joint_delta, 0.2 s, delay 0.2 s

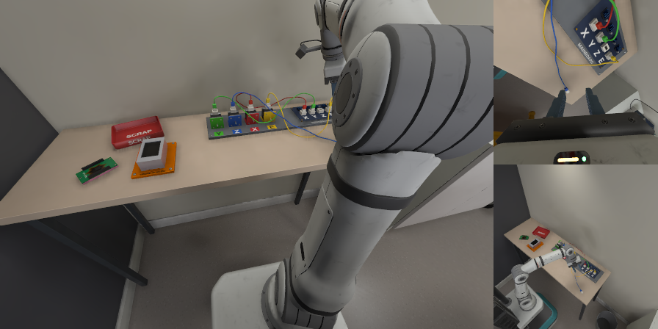R joints 19 4 86 -23 78 -73, 489 -238 165, 7 -42 -90, 82 -50 29, 38. Torso joints 226. Base. Head -10 45. Camera 3 135 400, 70 -13 -71, -18 -98 0

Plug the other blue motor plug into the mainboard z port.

R561502541395429347500 B500500500
